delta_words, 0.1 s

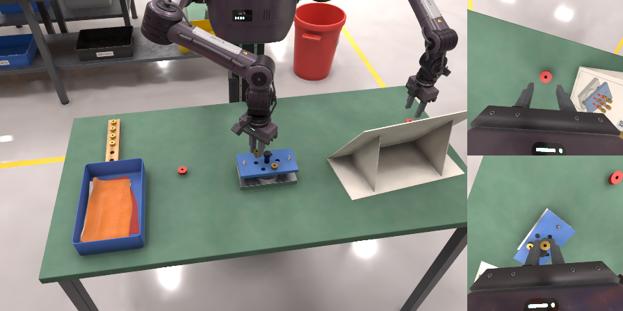R 60 863 864, -1 100 1, -76 -1 64, 19. L 658 937 1145, 0 100 0, 31 0 -95, 46. Base. Camera 1872, -1 72 70, 100 1 0

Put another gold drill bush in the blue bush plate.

R right 21 down 24 near 6 ccw 3 tipright 1 close 19 L right 0 B500500500
